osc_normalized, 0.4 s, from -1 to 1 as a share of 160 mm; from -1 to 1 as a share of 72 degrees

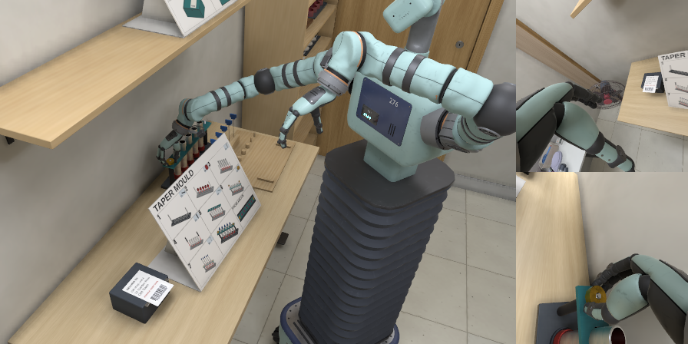R 533 -480 125, 0 1 -100, 100 -2 0, 20, tips 14 22 104, 21 54 105, 6 55 105. L 439 113 552, 0 0 -100, -100 0 0, 81, tips 13 10 103, 18 -89 104, 3 -90 105. Base. Camera 949 743 1067, -43 -67 -61, -86 51 5

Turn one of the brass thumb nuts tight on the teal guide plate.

[0.001, 0.003, 0.000, 0.002, 0.003, -0.209, 0.88, -0.004, -0.021, 0.025, -0.001, 0.005, 0.011, -0.002, -0.003, 0.004, 0.003, 0.002, -0.001, 0.000, 0.000, 0.000, -1.00, 0.000, 0.000, 0.000, 0.000, 0.000, 0.000, 0.000, 0.000, 0.000, 0.000, 0.000, 0.000]
